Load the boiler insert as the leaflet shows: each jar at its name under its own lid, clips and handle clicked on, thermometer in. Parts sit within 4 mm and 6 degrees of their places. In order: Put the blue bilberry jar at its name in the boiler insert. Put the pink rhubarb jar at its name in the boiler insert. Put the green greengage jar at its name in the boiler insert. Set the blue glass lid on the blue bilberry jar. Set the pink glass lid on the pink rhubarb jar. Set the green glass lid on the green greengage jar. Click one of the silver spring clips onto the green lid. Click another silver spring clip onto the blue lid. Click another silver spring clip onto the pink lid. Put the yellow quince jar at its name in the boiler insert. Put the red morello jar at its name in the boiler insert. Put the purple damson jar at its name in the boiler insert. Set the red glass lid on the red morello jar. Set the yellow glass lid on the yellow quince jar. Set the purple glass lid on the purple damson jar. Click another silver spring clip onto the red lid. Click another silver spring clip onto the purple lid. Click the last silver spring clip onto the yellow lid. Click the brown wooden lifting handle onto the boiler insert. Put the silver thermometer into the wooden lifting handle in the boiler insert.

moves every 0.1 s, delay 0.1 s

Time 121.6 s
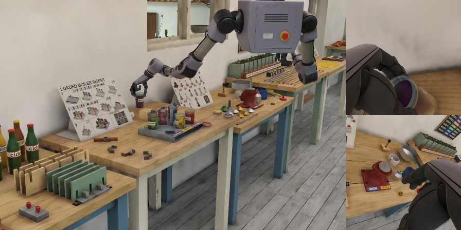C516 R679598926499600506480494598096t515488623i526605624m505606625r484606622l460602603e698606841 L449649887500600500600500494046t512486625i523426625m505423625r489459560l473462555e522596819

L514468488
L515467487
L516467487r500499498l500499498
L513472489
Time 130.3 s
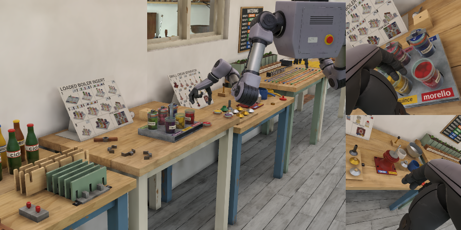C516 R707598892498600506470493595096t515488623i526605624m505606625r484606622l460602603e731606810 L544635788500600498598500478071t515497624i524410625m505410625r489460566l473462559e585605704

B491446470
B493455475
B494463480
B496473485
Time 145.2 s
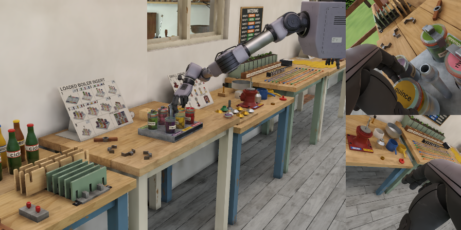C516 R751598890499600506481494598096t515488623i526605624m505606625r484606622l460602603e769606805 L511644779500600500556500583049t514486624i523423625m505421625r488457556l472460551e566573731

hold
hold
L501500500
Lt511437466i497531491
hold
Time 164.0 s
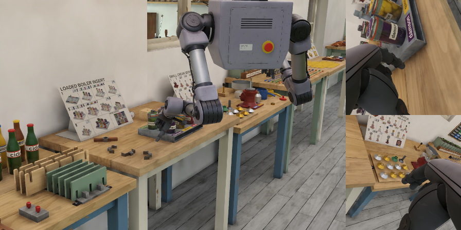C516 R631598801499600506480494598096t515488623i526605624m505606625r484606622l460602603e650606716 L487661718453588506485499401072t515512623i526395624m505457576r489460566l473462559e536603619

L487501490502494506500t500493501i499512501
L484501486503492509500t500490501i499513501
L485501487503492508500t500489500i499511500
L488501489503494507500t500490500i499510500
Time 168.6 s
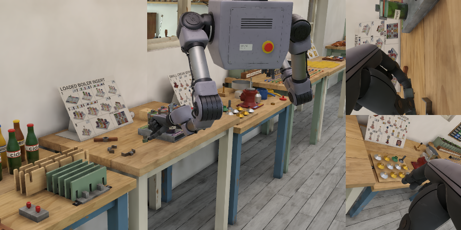C516 R631598801499600506480494598096t515488623i526605624m505606625r484606622l460602603e650606716 L477656703430571492522510403005t514468624i521441625m505456563r488458556l472461552e535597610

L495487522498502493500
L495486524498503492500
L494485530498503491500
L493483536498504490500
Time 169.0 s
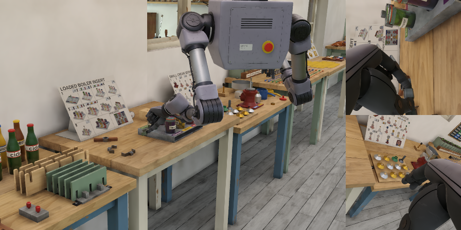C516 R631598801499600506480494598096t515488623i526605624m505606625r484606622l460602603e650606716 L475650713438578492519505402005t514468624i521441625m505455563r488458556l472460551e536602619

L492481541497505488500
L493480545496505486500
L496478548497505485500
L499478549497505485500
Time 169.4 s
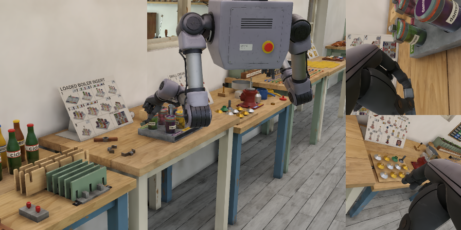C516 R631598801499600506480494598096t515488623i526605624m505606625r484606622l460602603e650606716 L472643731453588492513498401005t514468624i521441625m505455563r488458556l472460551e525612637

L503478547497505486500
L507477548497505485500
L513477546497505485500
L518478543497505485500
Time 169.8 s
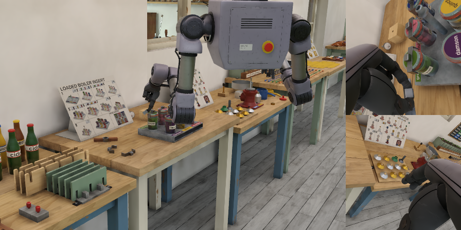C516 R631598801499600506480493598096t515488623i526605624m505606625r484606622l460602603e650606716 L475632754475596491502491400005t514468624i521441625m505455563r488458556l472460551e510615670

L523478540497505485500
L526478538497505486500
L531479536497505485500
L534480533497505485500
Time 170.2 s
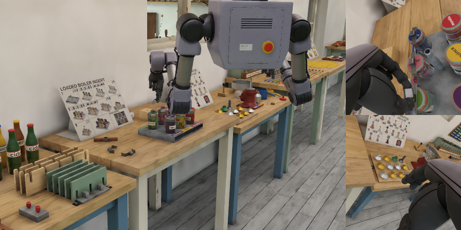C516 R631598801499600506480493598096t515488623i526605624m505606625r484606622l460602603e650606716 L486622772496599487492487401005t514468624i521441625m505455563r488458556l472460551e511610692

L536482530497504486500
L538484529497505486500
L539489529497505485500
L539496530497505485500
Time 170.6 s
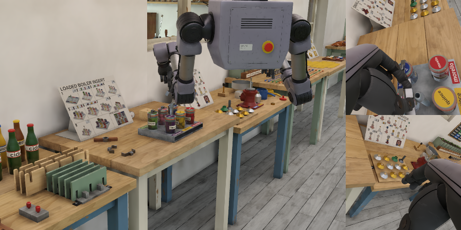C516 R631598801499600506480494598096t515488623i526605624m505606625r484606622l460602603e650606716 L501615784514597482483485403005t514468624i521441625m505455563r488458556l472460551e515604705

L539509529497505485500
L535522526497505486500
L525536519497504486500
L515544512498504486500
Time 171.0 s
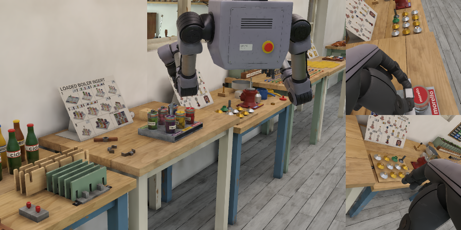C516 R631598801499600506480494598096t515488623i526605624m505606625r484606622l460602603e650606716 L519619796533591475471484406005t514468624i521441625m505455563r488458556l472460551e518598714

L507543506499503488500
L502534503499502491500
L499520501500501495500
hold
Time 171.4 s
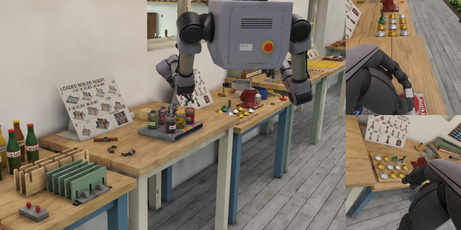C516 R631598801499600506480494598096t515488623i526605624m505606625r484606622l460602603e650606716 L524636799548582469463487408005t514468624i521441625m505455563r488458556l472460551e513597715

hold
hold
L501504500499499501500
L502508499498498502500
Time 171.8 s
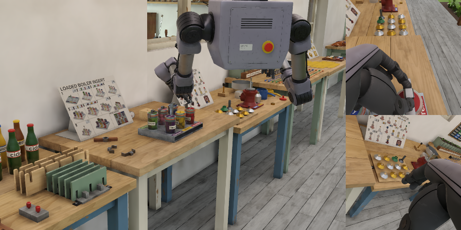C516 R631598801499600506480494598096t515488623i526605624m505606625r484606622l460602603e650606716 L523637799548582470463488408005t514468624i521441625m505455563r488458556l472460551e513597715

L502513499498498502500
L501517499
L500517499
L500516497
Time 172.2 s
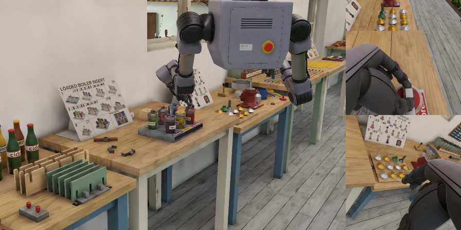C516 R631598801499600506480494598096t515488623i526605624m505606625r484606622l460602603e650606716 L524642799547582469466485407005t514468624i521441625m505455563r488458556l472460551e514597715

L501514495
L501517492499500501500
L501519490
L502519489
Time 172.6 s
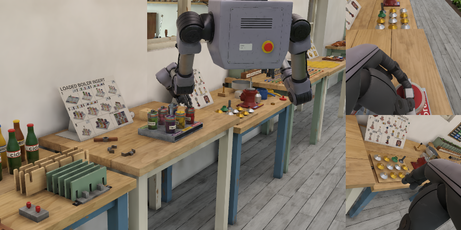C516 R631598801498600506480493598096t515488623i526605624m505606625r484606622l460602603e650606716 L524644800547583469465486407006t515469624i521442624m505455563r488458556l472460551e514597715

L501515491
L501508494
L500500496
L500492499500499500500
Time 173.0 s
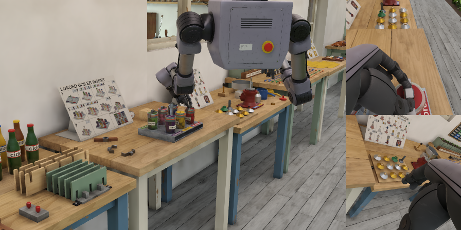C516 R631599801498600506480493598096t515488623i526605624m505606625r484606622l460602603e650606716 L524644799547582469465485407006t515469624i521442624m505455563r488458556l472460551e514597715

L500492501t501490498i499511497r500499500
L500494502
hold
Lt504490497
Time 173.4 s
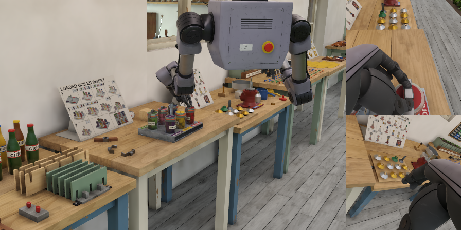C516 R631598801499600506480494598096t515488623i526605624m505606625r484606622l460602603e650606716 L524642799548582469466485407005t513468624i521441626m505455563r488457556l472460551e514598715

hold
hold
hold
L498499502499497500500
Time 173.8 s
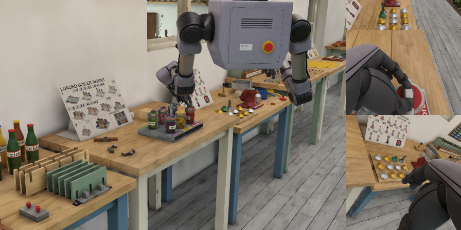C516 R631598801499600506480494598096t515488623i526605624m505606625r484606622l460602603e650606716 L524642799548582469466485407005t514468624i521441626m505455563r488457556l472460551e514597715

L497501502499493499500
L498503501
L500504499
L500502500
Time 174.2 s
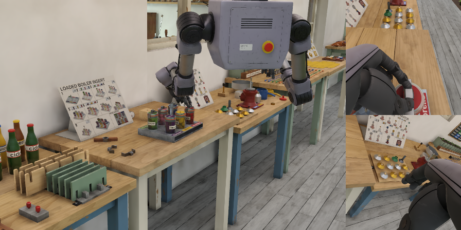C516 R631599801499600506480494598096t515488623i526605624m505606625r484606622l460602603e650606716 L524643799550582472472484405005t514468624i521441626m505455563r488457556l472460551e514598713

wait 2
L500500500t502495499i499506498
L500499500t499500500i500501500
Lt500501500i500499500
L500498500
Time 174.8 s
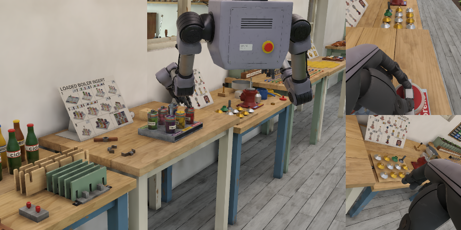C516 R631598801499600506480494598096t515488623i526605624m505606625r484606622l460602603e650606716 L524644799550582472472485405006t514469624i521441626m505455563r488457556l472460551e514598713

L500493500t501501500i500499500
L500487500499499500500i500499500
L498482499496494504500t500504500i500495500m500500501
L494480497493489508500t501508500i501491500m500501505r500502504l500501504
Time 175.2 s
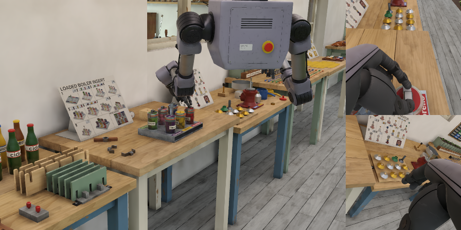C516 R631598801498600506480494598096t515488623i526605624m505606625r484606622l460602603e650606716 L523640799550582471474483405009t514471624i522439626m505455563r488457556l472460551e515599713

L490482495492487510500t501506500m500502507r500501505l501502505
L486486493493487510500t501503500m500502508r500501505l501502506
L482490491493487511500m500500506r500501505l500501504
L480494489493487511500m500499504r500501505l500500503
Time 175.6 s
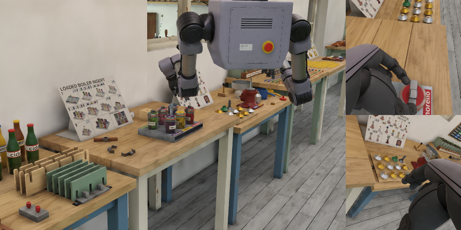C516 R631598801499600506480494598096t515488623i526605624m505606625r484606622l460602603e650606716 L519633797544585472493472404018t515477624i522431626m505457570r488458560l473462556e519600712

L479497489493487511500r500501504
L478499489494487512500l500500501
L478499489495488513500m500500501
L478500488495488513500
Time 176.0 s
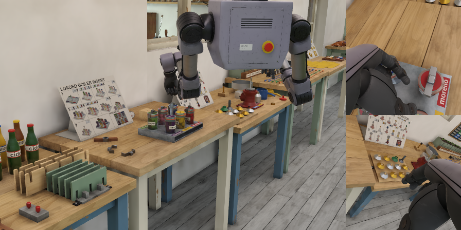C516 R631598801499600506480494598096t515488623i526605624m505606625r484606622l460602603e650606716 L508631792534590472521464409019t515477624i522431626m505456574r489460566l473462559e522601710

L477500488495488513500
L476500488495489514500
L476500488496489515500
L476500488497489515500
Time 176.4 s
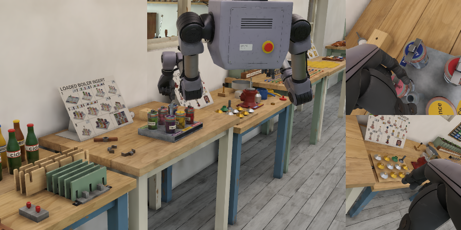C516 R631598801499600506480494598096t515488623i526605624m505606625r484606622l460602603e650606716 L499631787522593471542464417019t515477624i522431626m505456574r489460566l473462559e523602709

L476500487498490516500
L475500487498491517500
L474500487499492517500
L474500487500493516500
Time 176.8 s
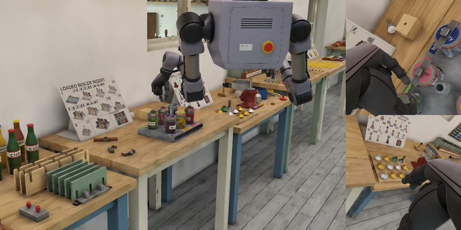C516 R631598801499600506480494598096t515488623i526605624m505606625r484606622l460602603e650606716 L487631781504595469562473426019t515477624i522431626m505456574r489460566l473462559e525603706

L473501485500494517500
L473501485500495518500
L472501484501496518500
L471501483502497518500
